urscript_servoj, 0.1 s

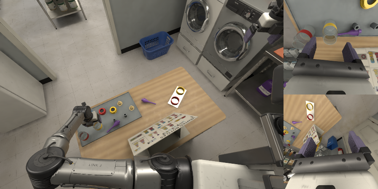R joints 129 16 -121 54 -50 98 -149, 622 -163 583, 0 0 -100, 0 -100 0, 94. L joints 39 104 -74 97 99 -54 16, 269 670 165, 0 -1 -100, 40 -92 1, 77. Torso joints 552. Base. Camera 47 287 1002, 48 10 -87, 13 -99 -4
servoj([2.2473, 0.2712, -2.1052, 0.9458, -0.8705, 1.7189, -2.5931]) # right
rq_move(0) # right
servoj([0.6722, 1.8170, -1.2968, 1.7002, 1.7218, -0.9502, 0.2744]) # left
rq_move(46) # left
set_torso([0.552])
set_base([0.000, 0.000, 0.0000])

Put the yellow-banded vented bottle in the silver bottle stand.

servoj([0.6683, 1.8105, -1.3023, 1.6963, 1.7172, -0.9406, 0.2764]) # left
set_base([0.000, 0.000, 0.0004])
